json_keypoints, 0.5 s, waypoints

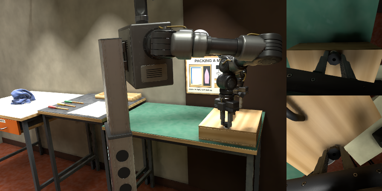R 402 -164 100, 0 0 -100, 29 -96 0, 30. L 628 72 100, 0 0 -100, 54 -84 0, 30. Base. Camera -229 -1143 535, 22 95 -23, 97 -24 -7
{"right": {"points": [401.5, -164.3, 220.5, 394.3, -140.3, 100.4, 409.1, -188.5, 100.5]}, "left": {"points": [627.7, 72.1, 220.2, 641.5, 51.1, 100.2, 614.5, 93.7, 100.2]}, "base": [0.0, 0.0, 0.000]}

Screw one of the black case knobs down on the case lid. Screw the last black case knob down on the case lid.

{"right": {"points": [401.0, -163.6, 220.3, 392.4, -133.8, 100.3, 410.0, -193.6, 100.3]}, "left": {"points": [627.9, 72.0, 220.0, 644.8, 45.4, 100.0, 611.5, 99.3, 100.0]}}
